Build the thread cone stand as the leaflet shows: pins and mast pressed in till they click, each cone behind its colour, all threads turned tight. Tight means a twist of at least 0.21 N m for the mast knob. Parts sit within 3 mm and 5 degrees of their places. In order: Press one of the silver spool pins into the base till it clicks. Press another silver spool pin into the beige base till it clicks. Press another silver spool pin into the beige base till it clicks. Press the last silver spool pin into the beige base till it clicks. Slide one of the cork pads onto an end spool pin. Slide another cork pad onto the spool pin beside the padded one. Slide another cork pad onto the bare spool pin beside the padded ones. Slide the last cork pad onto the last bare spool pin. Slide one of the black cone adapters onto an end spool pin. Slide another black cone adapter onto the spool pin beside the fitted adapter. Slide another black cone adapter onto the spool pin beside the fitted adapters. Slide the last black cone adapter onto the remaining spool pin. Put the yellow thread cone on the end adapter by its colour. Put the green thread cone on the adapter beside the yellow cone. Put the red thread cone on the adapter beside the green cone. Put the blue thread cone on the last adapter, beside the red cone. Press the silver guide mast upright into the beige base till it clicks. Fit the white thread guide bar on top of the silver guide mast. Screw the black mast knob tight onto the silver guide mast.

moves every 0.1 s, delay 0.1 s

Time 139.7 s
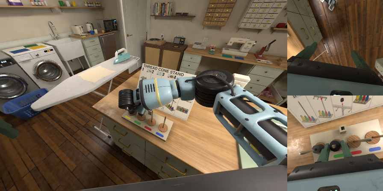C542 R494624347526587542585500448036e552551311 L392570273500600500414500448110e352546216

R500519500
R500511500501500500518
R500505500500500500500
hold
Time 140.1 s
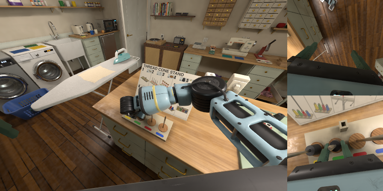C542 R494631347526586543586500448043e551557310 L392570273500600500414500448110e352546216

hold
hold
hold
R500495500
R500489500500500500504
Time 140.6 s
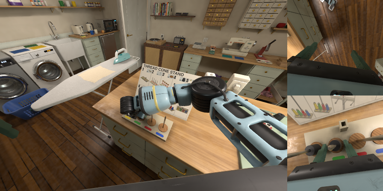C542 R494631347526587543586500448054e551557310 L392570273500600500414500448110e352546216

R500476501
R501463501e506476502
R505453500500499500500e511469501
R512451499500498499500
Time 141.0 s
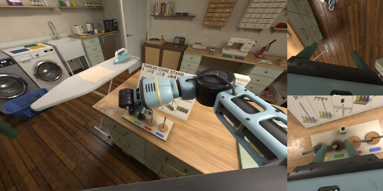C542 R495618347526587543586500449058e552550311 L392570273500600500414500448110e352545216

R522455499500495500500
R534465498500492500500
R544479498500490500500
R550493496499489500500
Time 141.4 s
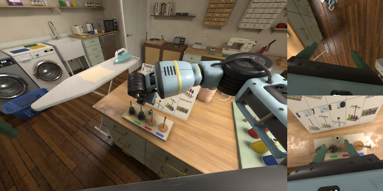C542 R506600346521586546590501457058e566538310 L392570273500600500414500448110e352546216

R552502495499488500500
R551506494500488500500e559499481
R551508493500488499500e557500476
R551507492499488499500e558503470
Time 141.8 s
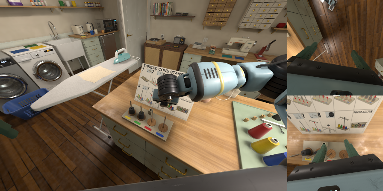C542 R529601343513586549597500474058e592536303 L392570273500600500414500448110e351545216

R551507490499488500500e556506464
R551509488500488500500e554510459
R550508487500487500500e551511453
R549508485499487500500e546512448
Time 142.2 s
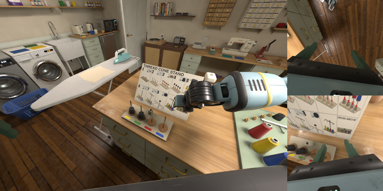C542 R551604338503586550600500493058e617539288 L392570273500600500414500448110e351545216

R548507483499487500500
R548509480500487500500
R547509477500487500500
R546508475499487500500
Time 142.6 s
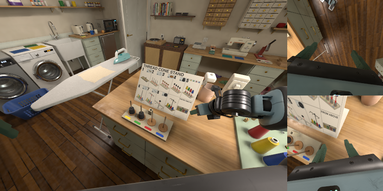C542 R573608331493586550599500514058e636546262 L392570273500600500414500448110e351546216

R544508473499486500500
R543509471499486500500
R542509469499487500500e502518435
R540508467500487500500e496518438
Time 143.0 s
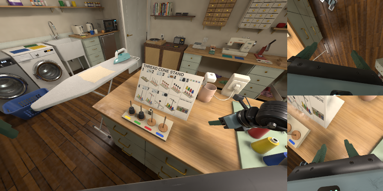C542 R592612318483587547594501533058e644554232 L392570273500600500414500448110e351546216

R538508465500486500500e492515441
R537507463500486500500e488511448
R536508461499486500500e486508454
R534508459499486499500e485505459
